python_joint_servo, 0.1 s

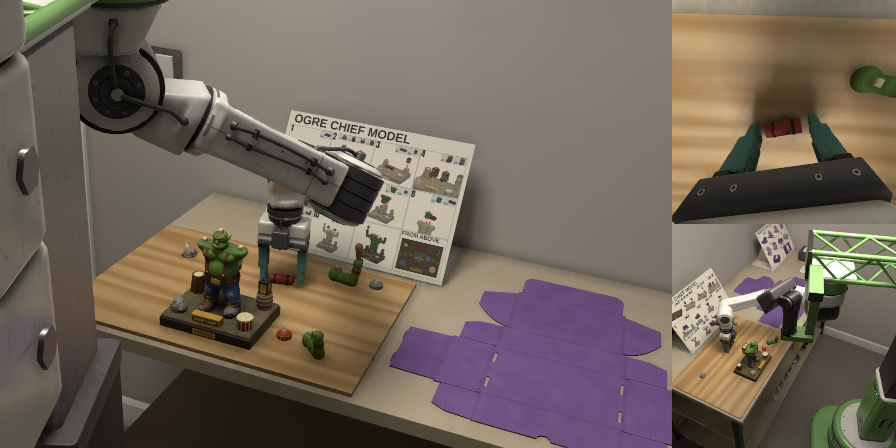R joints 73 62 -100 79 -117 76 21, 762 -200 868, 0 0 -100, -15 -99 0, 65. Torso joints 572. Base. Camera -626 -253 1651, 90 -3 -43, 0 -100 7
arm.servo_j([1.268, 1.074, -1.753, 1.376, -2.038, 1.321, 0.366])
arm.gripper.move(0.065)
torso.move(0.572)
base.move(0.000, 0.000, 0.000)

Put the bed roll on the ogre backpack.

arm.servo_j([1.266, 1.069, -1.756, 1.366, -2.042, 1.312, 0.362])
